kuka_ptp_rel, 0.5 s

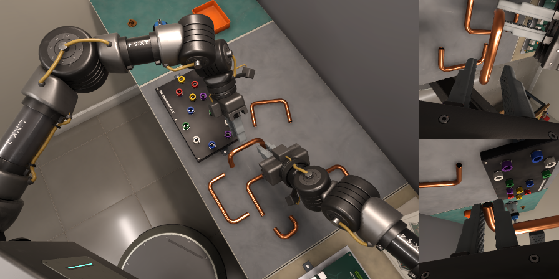R joints 99 45 -115 119 -23 -15 -80, 548 -129 1000, 43 60 -67, -81 58 1, 13. L joints 96 6 -97 66 -63 45 126, 536 -53 1050, -38 -55 -74, -43 -61 67, 30. Torso joints 760. Base. Camera 271 -113 1745, 30 16 -94, 44 -90 -2

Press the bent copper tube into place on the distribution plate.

R: PTP_REL {A1 -0.03, A2 -0.14, A3 0.10, A4 0.24, A5 0.13, A6 -0.10, A7 -0.68}
R: GRIP(0.4)
L: PTP_REL {A1 -0.51, A2 -0.15, A3 0.26, A4 0.34, A5 0.25, A6 -0.72, A7 0.34}
